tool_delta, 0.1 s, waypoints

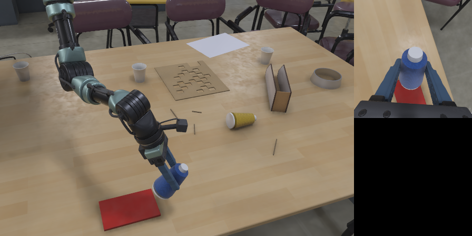R 14 645 590, 41 91 -2, -6 0 -100, 47. Camera 784, 2 60 80, 100 -3 0

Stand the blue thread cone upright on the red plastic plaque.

R479506491494514512490
